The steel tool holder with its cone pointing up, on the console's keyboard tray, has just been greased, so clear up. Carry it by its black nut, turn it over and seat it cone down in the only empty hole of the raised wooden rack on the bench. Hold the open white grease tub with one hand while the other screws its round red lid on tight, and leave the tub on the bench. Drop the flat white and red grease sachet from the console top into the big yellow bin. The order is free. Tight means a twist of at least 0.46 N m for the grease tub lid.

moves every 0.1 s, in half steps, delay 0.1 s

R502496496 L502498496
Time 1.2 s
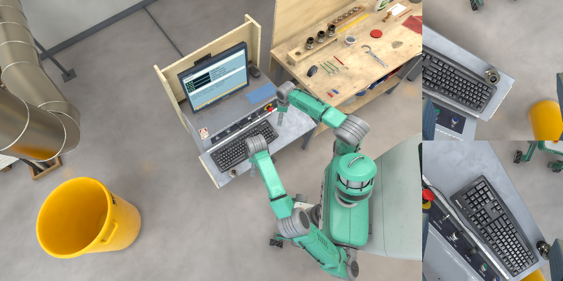C564 R558802424500600500476500403116e612734359 L518791352500600500476500403116e549758276

E508501
E528504
E558508
E590512
E619516
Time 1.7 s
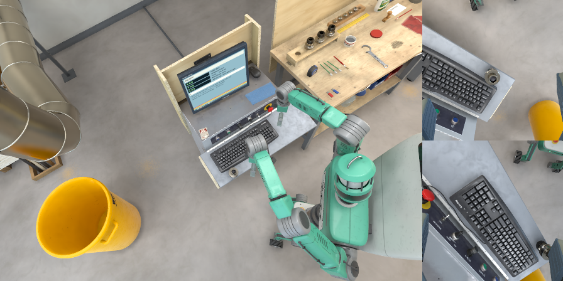C564 R558801424500600500476500403116e612734359 L517791352500600500476500403116e549758276

E641519
E654520
E657521
E651520
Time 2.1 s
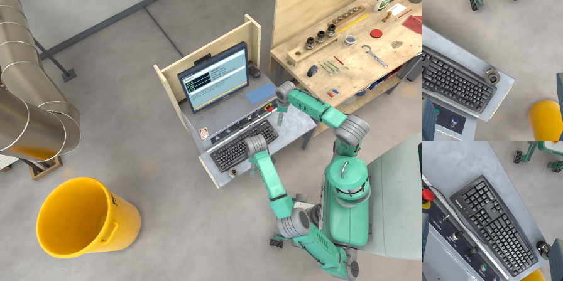C564 R558801424500600500476500403116e612734359 L517791352500600500476500403116e549758276

E635518
E610515
E578510
hold
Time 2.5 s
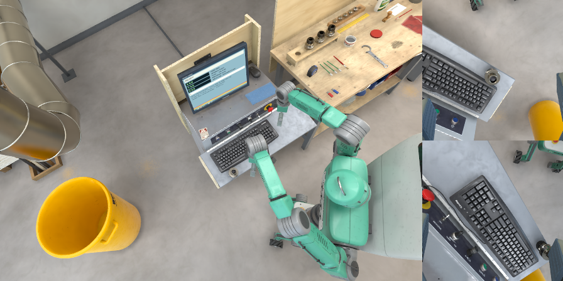C564 R558801424500600500476500403116e612734359 L517791352500600500476500403116e549758276

hold
hold
hold
hold
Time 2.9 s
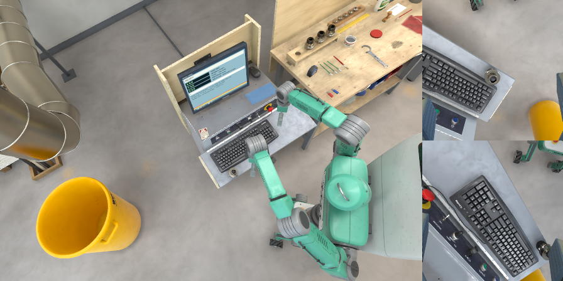C564 R558801424500600500476500403116e612734359 L517791352500600500476500403116e549758276

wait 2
B500501499
B502504495
B504510488
B507516480
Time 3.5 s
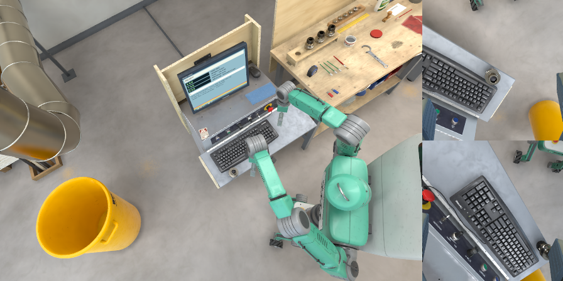C564 R558802424500600500476500403116e612734359 L518791352500600500476500403116e548758276

B509523472
B512529465
B515534458
B517538451
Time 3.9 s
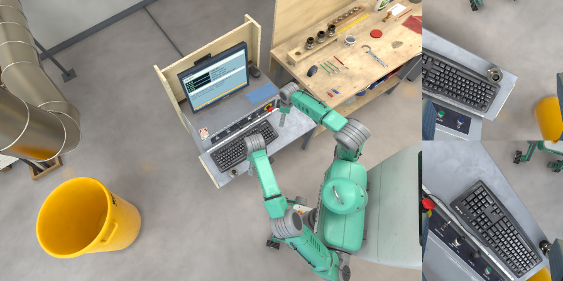C564 R562802422500600499468500405116e611734351 L516791353500600500468500405116e540758273

B519543445
R502498500 B522548439
B524552434
L500498496 B526555430
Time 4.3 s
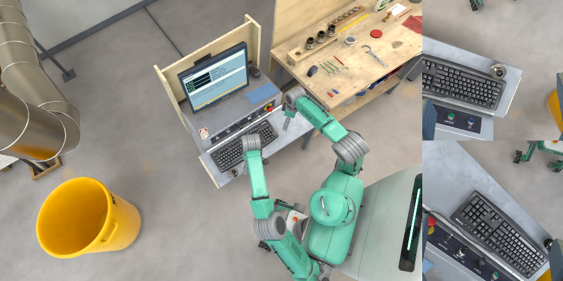C564 R569801415500600500453500412116e605734338 L512791355500600500453500412116e523758272

B528558426
B530561422
B530563420
B531565417
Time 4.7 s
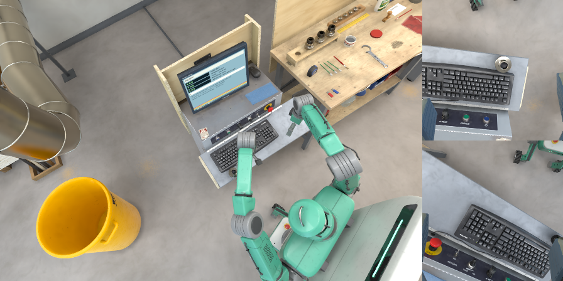C564 R575801406500600500437500422116e595734322 L508791358500600500437500422116e500758276

B532566416
B532566416
B532565416
B531565417
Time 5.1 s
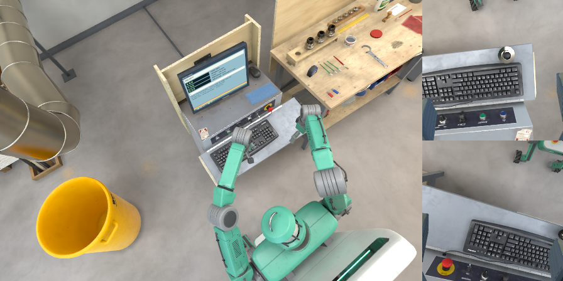C564 R580801390500600500418500443116e579734306 L503791363500600500418500443116e476758285

B531563419
B530562421
B528559424
B526556428
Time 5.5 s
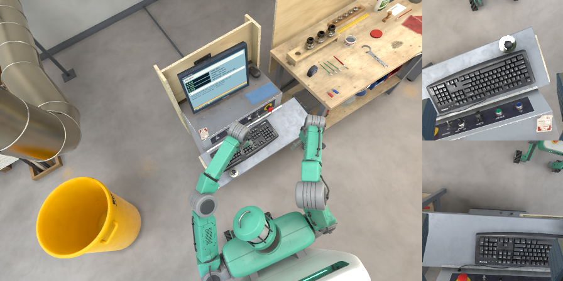C564 R582801377500600500407500464116e560734295 L500791369500600500407500464116e456759300

B525553432
B523549438
B521545443
B518540449
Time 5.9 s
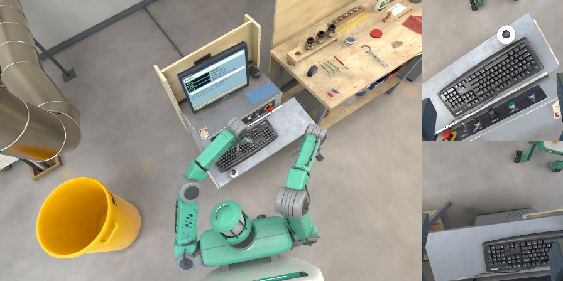C564 R580801365500600500401500484116e543734290 L498791374500600500401500484116e441759316

B515535456
B513530463
B510524470
B508518477
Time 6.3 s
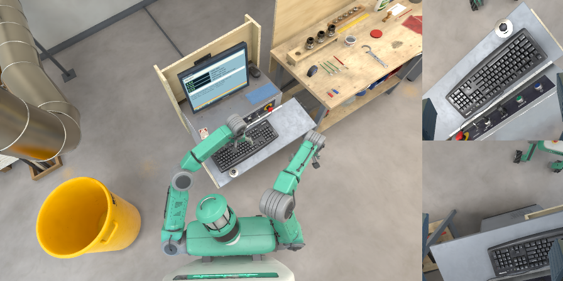C564 R578801357500600500400500498116e531734288 L498791378500600500400500498116e433758328

B505512485
B502506493
hold
hold
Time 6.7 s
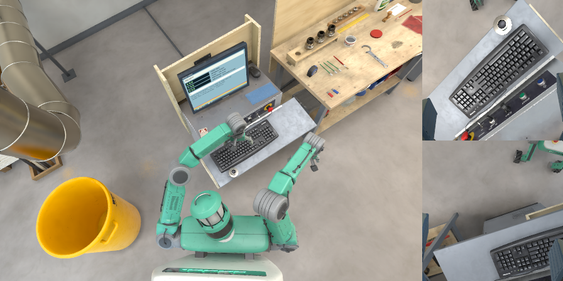C564 R577801355500600500400500503116e526734288 L498791379500600500400500503116e431759332

hold
hold
hold
hold
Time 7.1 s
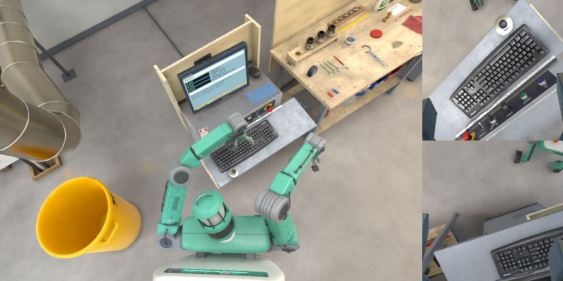C564 R578802355500600500400500503116e526734288 L499791379500600500400500503116e431758332

L494498499
L488504509500498500500
L472518530501494498500e490508513
L451536557501490498500e479512520
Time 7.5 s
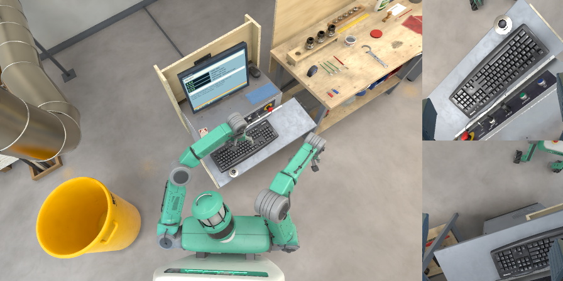C564 R578802355500600500400500503116e526734288 L498791379500600500400500503116e430759333

L428552580499484497500e468516525
L404568596499480497500e460520532
L384580603501478498500e451524534
L370588599500478500500e449526534
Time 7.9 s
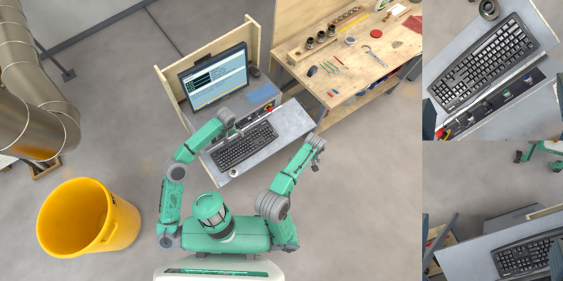C564 R578802355500600500400500503116e526734288 L484803397501600499400501491116e423761337

L364588588502476501500e449526530
L369582573501478503500e454526526
L386570553501482503500e463524519
L414550534502488501500e473516514
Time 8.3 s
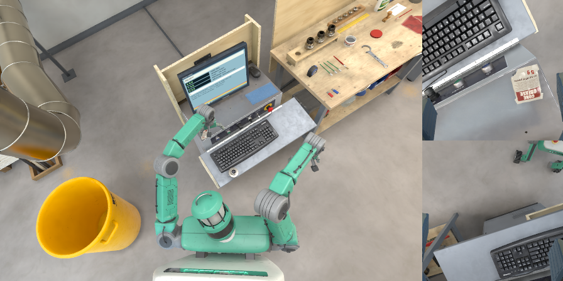C564 R577802355500600500400500503116e526734288 L456822416501600499403501474116e411766344

L450526517503492502500
hold
hold
L502496497
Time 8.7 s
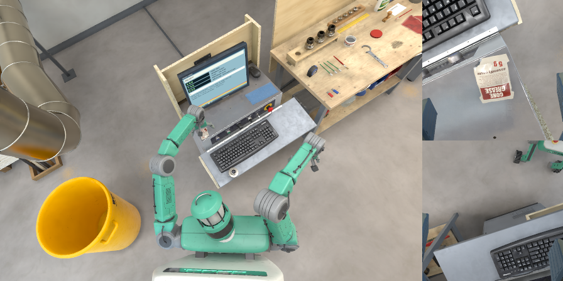C564 R577801355500600500400500503116e526734288 L444830422500600500405500468116e407767345

hold
hold
hold
L500494496
L499494495
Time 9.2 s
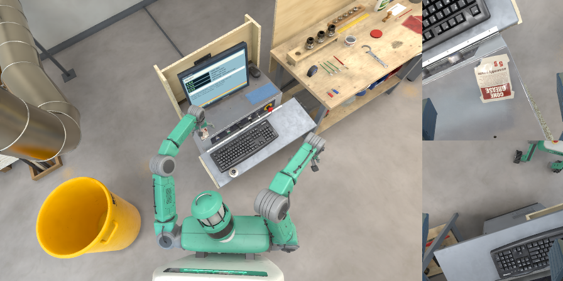C564 R577801355500600500400500503116e526734288 L444829422500600500405500468116e407767345

L499494495
hold
hold
hold
L497520510500502500472e496532521
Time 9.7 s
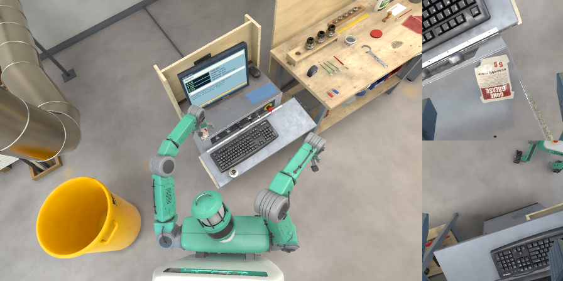C564 R577801355500600500400500503116e526734288 L444829421500600500405500468116e407767344

L495540520498504499460e491554534
L492552521e488556535
L494548513500502500500e491544527
L498542503e494532517
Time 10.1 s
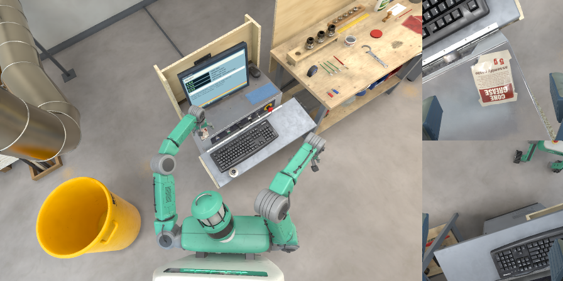C564 R578801355500600500400500503116e526734288 L444836425500600499405500470097e405774349

L498532499e497524512
L499518497
L499506497
hold
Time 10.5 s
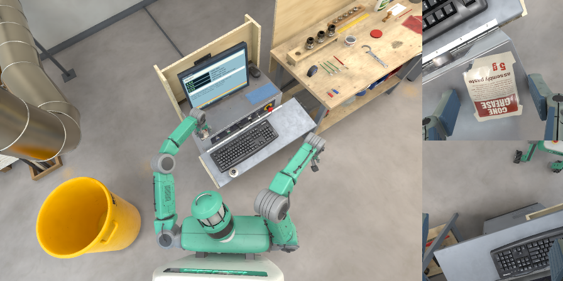C564 R577801355500600500400500503116e526734288 L443844426500600499404500470076e403778351

L499498497500500500460
L499498497500500500460
L499498497500500500460
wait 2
L499498497500500500461
